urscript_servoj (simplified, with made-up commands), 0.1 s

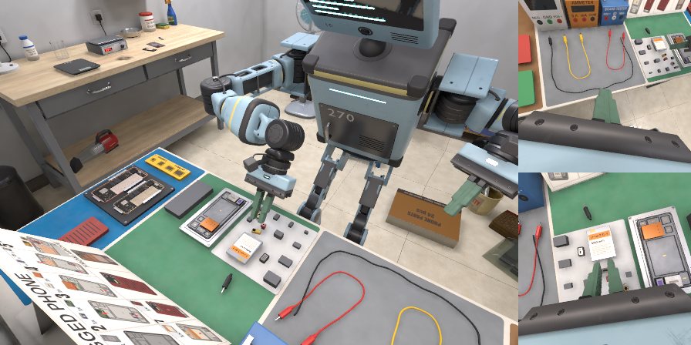R joints 116 22 -86 99 -123 86 77, 597 -60 921, 51 -1 -86, -1 -100 1, 12. L joints 94 81 -41 134 86 -74 -153, 457 305 1042, 58 -27 -77, -44 -90 -1, 0. Torso joints 373. Base. Camera 984 209 1452, -63 -44 -64, -57 82 0
right: servoj([2.0263, 0.3833, -1.5047, 1.7202, -2.1402, 1.5066, 1.3476])
right: rq_move(227)
left: servoj([1.6412, 1.4157, -0.7200, 2.3441, 1.4951, -1.2928, -2.6621])
left: rq_move(255)
set_torso([0.373])
set_base([0.000, 0.000, 0.0000])

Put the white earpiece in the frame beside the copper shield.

right: servoj([2.0310, 0.4708, -1.5079, 1.6686, -2.1198, 1.4313, 1.2309])
right: rq_move(234)
left: servoj([1.6400, 1.4154, -0.7210, 2.3441, 1.4936, -1.2924, -2.6620])
